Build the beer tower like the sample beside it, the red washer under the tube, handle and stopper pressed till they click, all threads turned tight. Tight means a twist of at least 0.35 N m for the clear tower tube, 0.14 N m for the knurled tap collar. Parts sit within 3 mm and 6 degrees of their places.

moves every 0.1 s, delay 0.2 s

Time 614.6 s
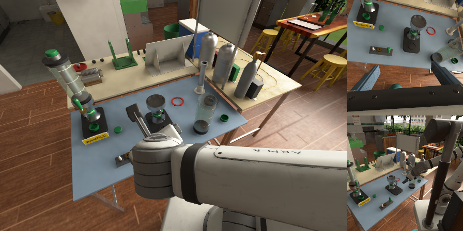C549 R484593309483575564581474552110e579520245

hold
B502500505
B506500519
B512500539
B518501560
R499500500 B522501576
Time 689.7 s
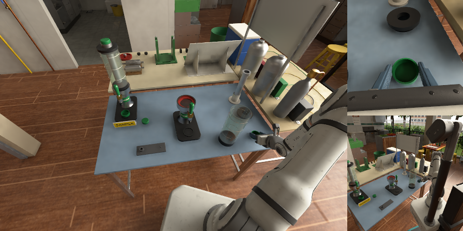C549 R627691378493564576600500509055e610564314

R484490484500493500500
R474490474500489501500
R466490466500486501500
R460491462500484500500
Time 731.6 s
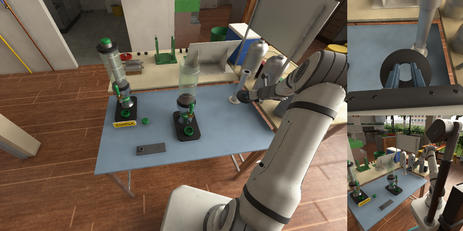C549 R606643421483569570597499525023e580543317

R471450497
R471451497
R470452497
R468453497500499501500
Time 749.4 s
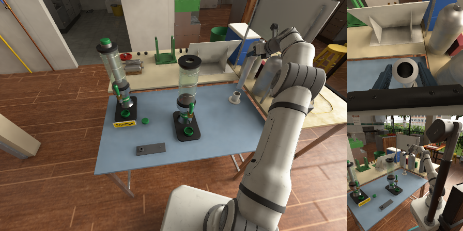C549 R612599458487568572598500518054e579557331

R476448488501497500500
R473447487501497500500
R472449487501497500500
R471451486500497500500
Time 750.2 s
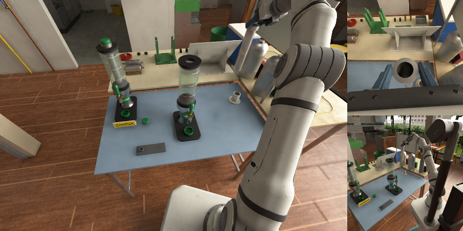C549 R590557447480568570596500527054e569542321

R463458481500498500500
R460461480500498500500
R459463480501498500500
R457465479501498500500
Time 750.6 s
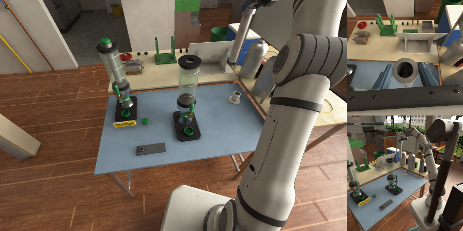C549 R575539439478568570595500530054e562535316

R455468478500498500500
R453472477500497500500
R451476476
R451480474501496500500
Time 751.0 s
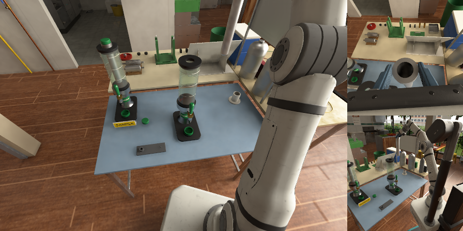C549 R556526431476568569594500533054e554528308

R450484474500495500500
R449490474500494500500
R449495475500494500500
R454500477500494501500
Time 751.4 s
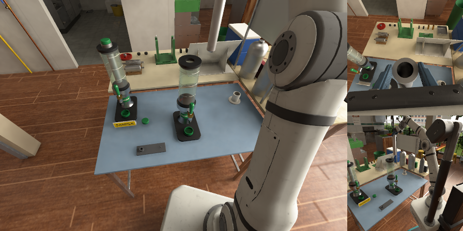C549 R536518420472568568592499538054e546522297

R464505481500494500500
R478509489500496500500
R489509493
R496505497
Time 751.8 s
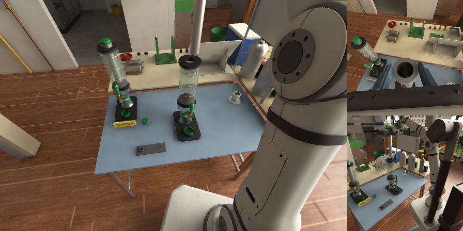C549 R518520412467568566589499546054e543519288

hold
hold
hold
hold
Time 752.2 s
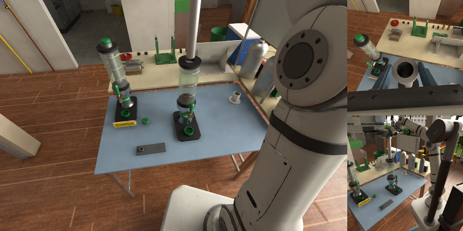C549 R516522411466568565589500546054e542518287

hold
R499502499
R499505498
R499508498
R500509498
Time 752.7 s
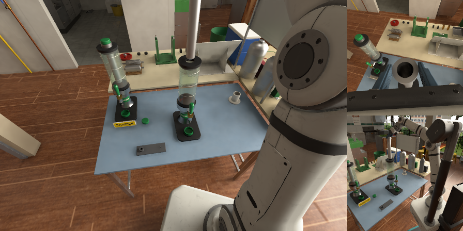C549 R516523411466568566589499546054e542518286

R500509500
R500509500
R500512499
R500515499
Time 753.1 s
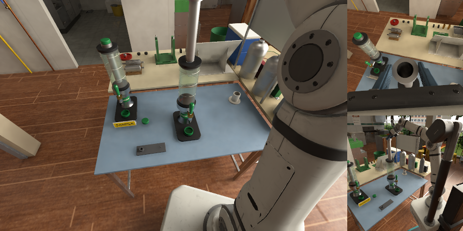C549 R516527411466568565589500546054e542517284

R500523499
R501532499
R501538499
R501540499
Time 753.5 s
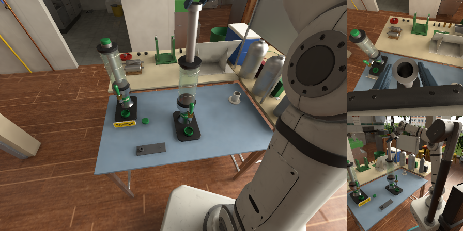C549 R516537411466567566589499546054e543516281

R500541499
R500541499
R501541499
R501541499
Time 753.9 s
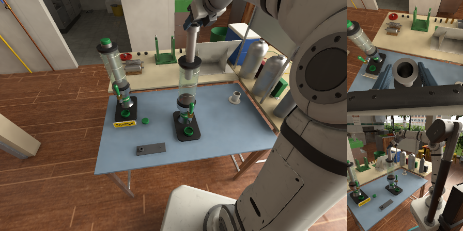C549 R516554411466567566589499546054e543516279

R501540499
R500538499
R500531499
R500524499
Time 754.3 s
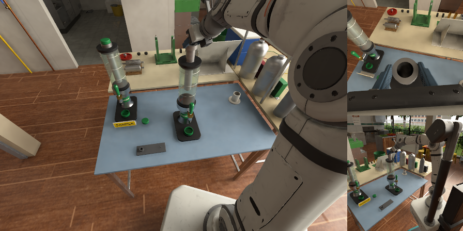C549 R516572411466567566589499546054e543516281

R501516499
R501511500
R500507500
R500505499
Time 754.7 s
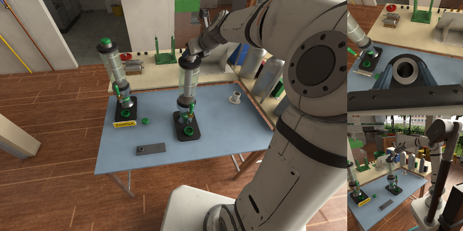C549 R516580411466568565589500546054e543517282

R500503499
hold
R500500500
R500500499
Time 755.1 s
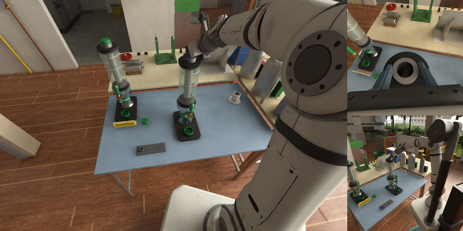C549 R516582411466568565589500546054e542517283

hold
hold
R500499500500499500514
R500498500
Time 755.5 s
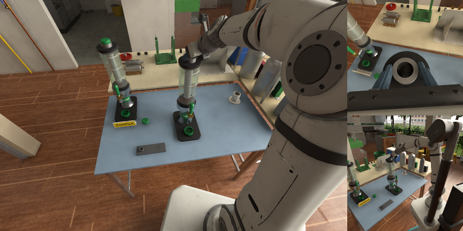C549 R516582411466568565589500546054e543517283

hold
hold
hold
hold
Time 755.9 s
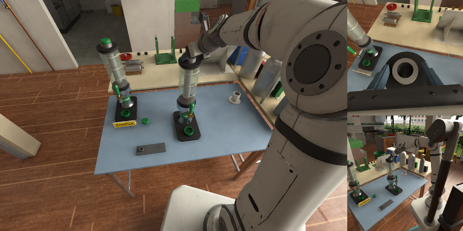C549 R516581411466568565588500547068e543517283

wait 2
R502496496500501500500
R505490491
R508484484
R507481481500500500496
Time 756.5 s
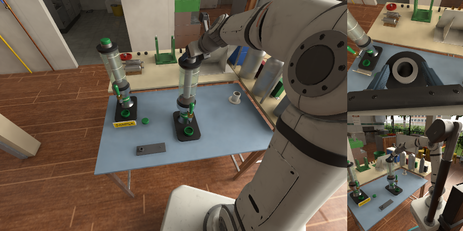C549 R517580409466568565589499546068e543516281

R497481479500499500500
R484484478500496500500
R468492478499492500500
R457501480499490500500
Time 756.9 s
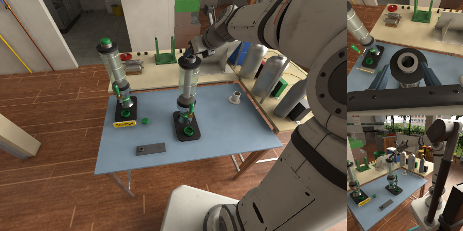C549 R516572401465568565588499548064e543514272

R451513485500488500500
R451524489500488500500
R454533494500489500500
R458538497499490500500
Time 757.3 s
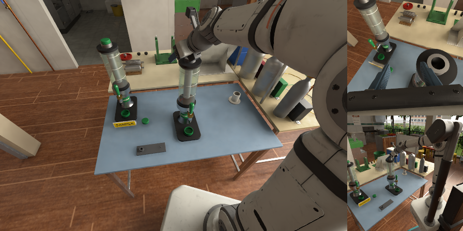C549 R497577394456568558579499561064e541514271

R462542500499490500500
R465545502500491500500
R468548503500492501500
R470548503500492501500
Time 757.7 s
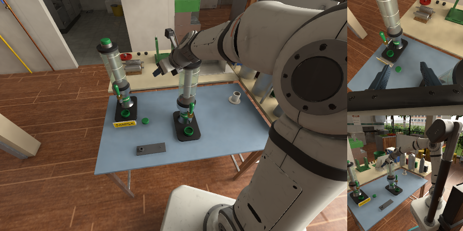C549 R481594394448569551570499571064e536517282

R473549505500492500500
R475550505500493500500
R477551506500494500500
R478551506500494500500
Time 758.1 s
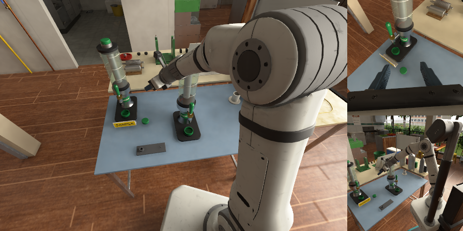C549 R469615395443569545562500579064e529523296

R479551507500494500500
R480552507500494500500
R482553507500495500500
R483552507500496500500
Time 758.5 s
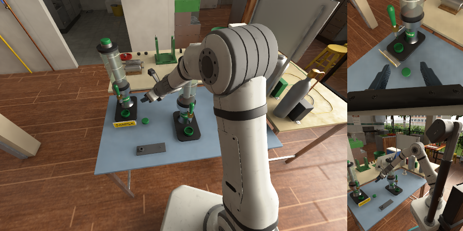C549 R460637398440569540555500584064e522533312

R485553507500496500500
R486553507500496500500
R488554507500497500500
R489552506500498500500
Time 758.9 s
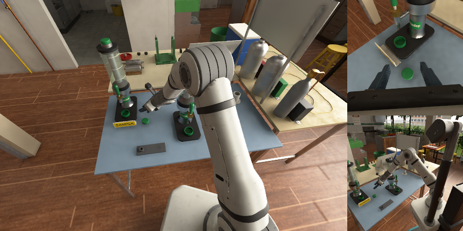C549 R453659401437569536550500587064e514548325

R492546505
R494537503500499500500
R497526502
R499516500
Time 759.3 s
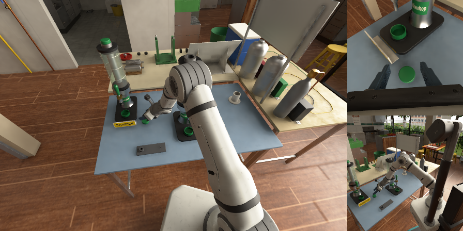C549 R450679403437570534548500588064e509562334

R500507500
hold
hold
R500503501
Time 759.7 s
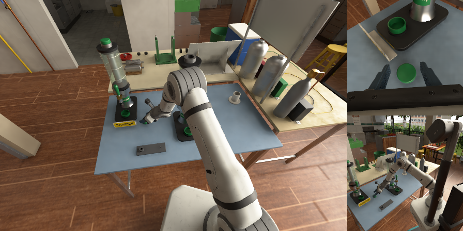C549 R449683404437570534547500588064e508566336

R499507501
R499512501
R500514500
R500511500
R500507500500499500460
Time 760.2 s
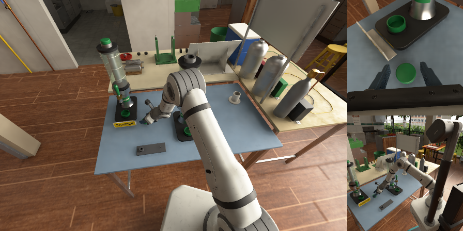C549 R449686404437570534547500588064e508568337

R500503500500499500460
R501502500500500500460
R500500500501500500460
R500500499500500500460
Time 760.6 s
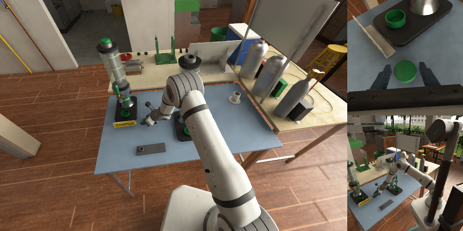C549 R449690404436570533547500588051e507571339

R500501500500500500490
R500501500500500500490
R500500500500500500490
hold
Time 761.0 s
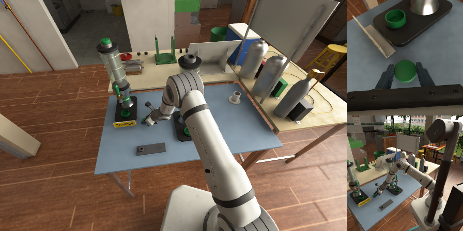C549 R449690404436569534547500588047e507571339

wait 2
R500494500
R501485500
R502469499500501500500
R504457497
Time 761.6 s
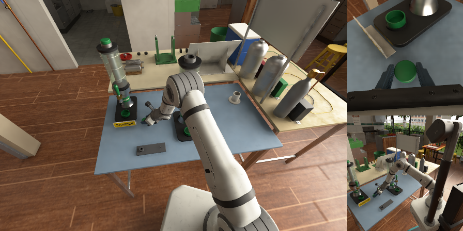C549 R449687404436569534547500588047e508569338

R507449496500502500500
R509446496
R511444496500502500500
R512444495500502499500
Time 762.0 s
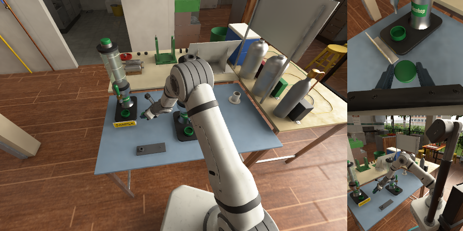C549 R452667403437569535549500587047e512554329

R513445495500503499500
R513445496500503500500
R514446496499503500500
R515446496499504500500
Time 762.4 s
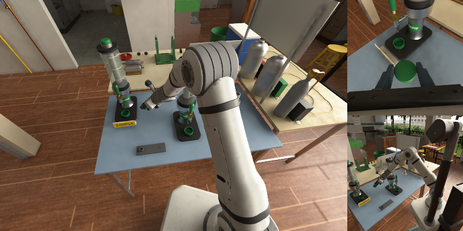C549 R456647401439570538552499585047e517542320

R516446496500504500500
R518446496500504500500
R519447497500504500500
R520448497500504500500
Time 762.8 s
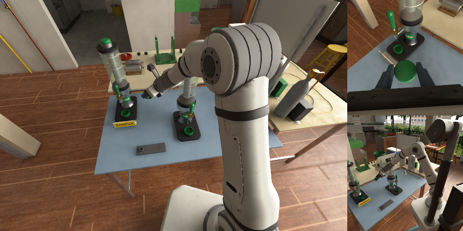C549 R463624399441570541556500583047e524530307

R522448497500504500500
R524448498500504500500
R526450499500504500500
R528451501500505500500
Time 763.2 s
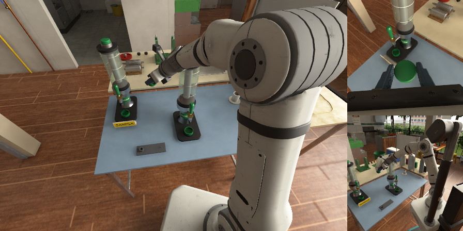C549 R473600398443569545562500579047e533520291

R531453502500506500500
R535455504500506500500
R539461507500507499500
R544466511500508499500
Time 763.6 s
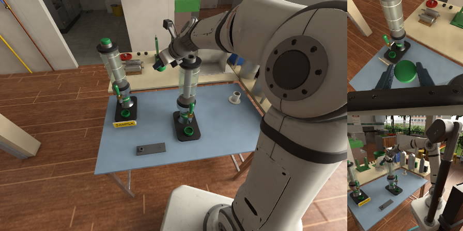C549 R484582398446569548567500574047e537518284

R547477516500510500500
R549487519500510500500
R543499520500509500500
R534506519500507500500
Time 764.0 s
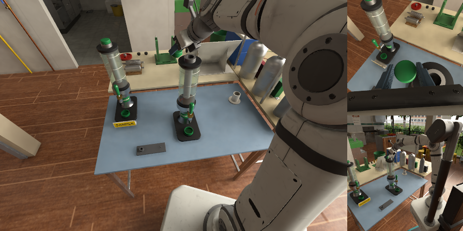C549 R505569405454570555577500564047e542516281

R521510514500505500500
R512509509
R505504504
hold
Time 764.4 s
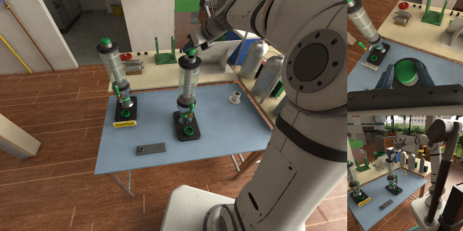C549 R516573411458570558581500559047e543517285

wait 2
R499501499
R499503499
R499504499
R500504499
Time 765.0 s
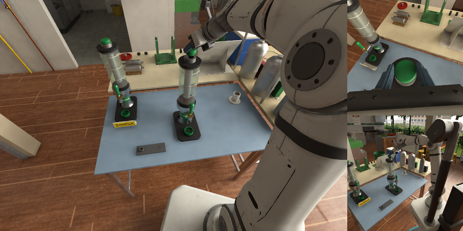C549 R516573411458570558581500559047e544518285

R500504499
R500504500500501500500
R500504500
R500504500
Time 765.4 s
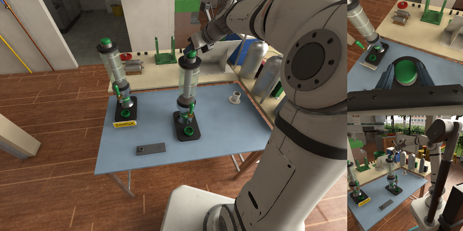C549 R516575411458570558581500559047e543518285

R500504500
R500504500
R500504500
hold
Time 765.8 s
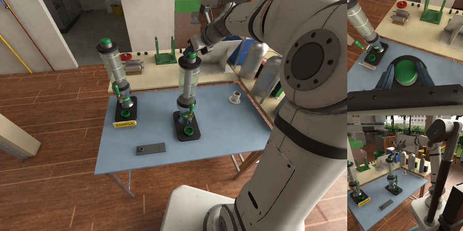C549 R516577411458570559582500558047e543518285

hold
R500503500
R500505500
R499506501
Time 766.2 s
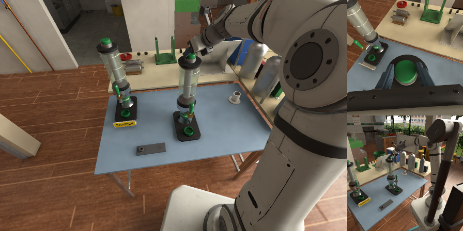C549 R516577411458569559582500558047e543518286

R499508501
R499510501
R499511501
R499512502
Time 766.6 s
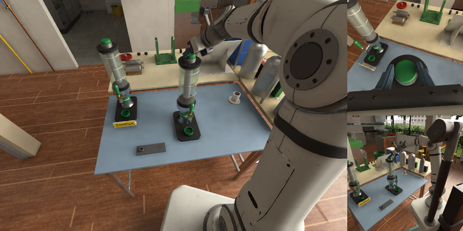C549 R516577411458569560582499558047e543518286

hold
hold
R499506501
R500502500498499499516
R500500500
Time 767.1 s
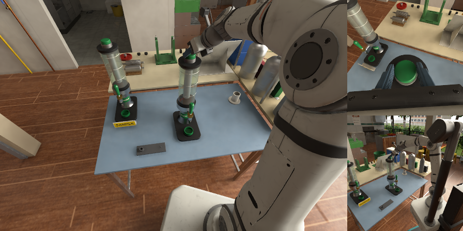C549 R516578411458568560582500558047e543518286

hold
R500499500
R500498499
R502495496
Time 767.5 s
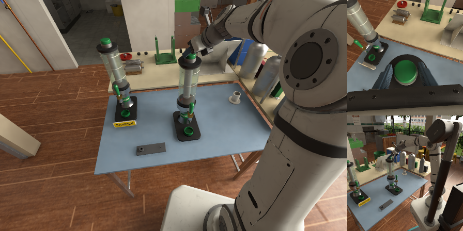C549 R516578411458570558581500558059e544518286

R504492493
R508487488
R511482485
R514475480
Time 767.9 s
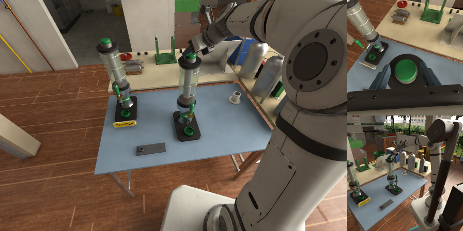C549 R517576409458570558581500558063e544517284

R517472477
R517472476
R514475479
R510482485
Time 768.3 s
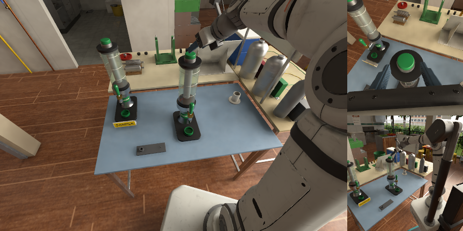C549 R523566402458570558581500558063e545515275

R506489491
hold
R501499499
hold
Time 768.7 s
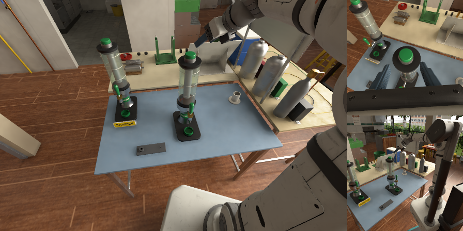C549 R527559395458570558581500558063e545514268

hold
hold
hold
hold
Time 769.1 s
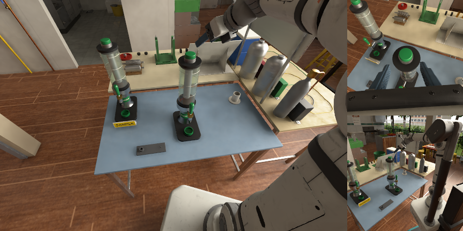C549 R527558395458570558581500558063e545514268

hold
hold
hold
hold
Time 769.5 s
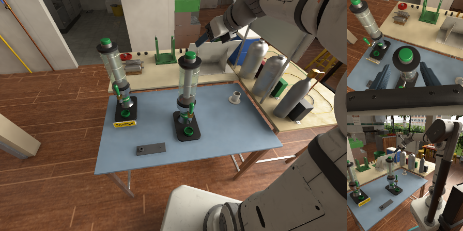C549 R527558395458570558581500558063e545514268

done
